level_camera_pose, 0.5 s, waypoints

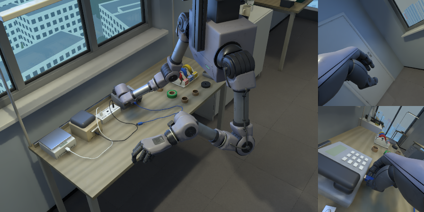R -219 1296 1692, -10 97 22, 75 -7 66, 9, tips 13 36 124, 22 59 124, 5 59 125, -12 43 56, -28 40 50. L -109 932 845, -48 86 -18, 80 51 31, 29, tips 15 -25 124, 22 -69 125, 5 -69 125, -11 -40 66, -27 -38 59. Base. Camera 1339, -3 62 78, 100 4 0
R445824673490597522575493566009t500500500i500500500m500500500r500500500l500500500 L473733461452586482580551531029t500500500i500500500m500500500r500500500l500500500 B500500500

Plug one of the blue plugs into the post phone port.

R442823677489597522575493566000t509534483i499483493m500482490r500499500l500499501 L472733462452586482580551531029
